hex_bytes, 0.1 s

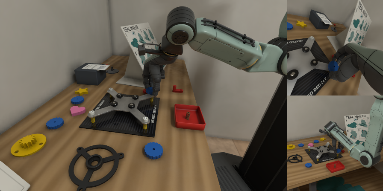R 39 257 531, -1 100 0, -27 0 96, 39, tips 18 28 148, 32 85 150, 8 86 149, -13 48 72. Camera 317, 1 48 88, 100 -2 0

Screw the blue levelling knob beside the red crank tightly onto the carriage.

7FD7FF7F680380F9B4CAC800800800800800800800800800800800800
